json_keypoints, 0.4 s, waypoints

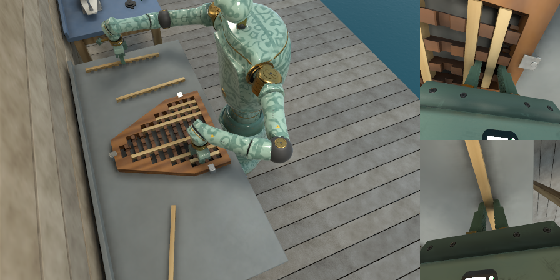R 605 -366 21, 0 0 -100, -4 -100 0, 15. L 421 352 31, 0 0 -100, 0 100 0, 32. Base. Camera 593 867 1080, -20 -48 -86, -93 37 1
{"right": {"points": [604.1, -365.8, 140.5, 605.3, -348.0, 20.5, 603.8, -383.3, 20.5]}, "left": {"points": [420.4, 352.1, 150.9, 420.7, 378.4, 31.0, 420.4, 326.5, 30.8]}, "base": [0.0, 0.0, 0.000]}

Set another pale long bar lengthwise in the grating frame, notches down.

{"right": {"points": [600.9, -357.5, 180.1, 601.9, -347.4, 60.1, 601.0, -367.6, 60.1]}, "left": {"points": [422.3, 356.3, 183.5, 422.2, 382.4, 63.6, 423.0, 330.6, 63.4]}, "base": [0.0, 0.1, 0.000]}
